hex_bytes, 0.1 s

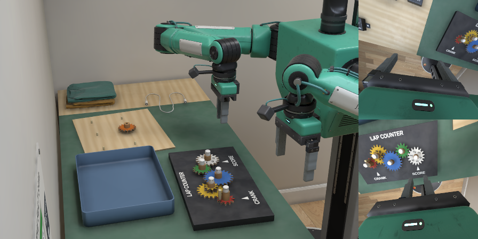R 123 653 1427, -2 100 -1, -22 1 98, 28. L 249 572 1003, 0 100 0, -33 0 95, 110. Base. Camera 1630, -1 42 91, 100 1 0

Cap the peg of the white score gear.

79F8047CA800800800BF7800800800800800800000800800800
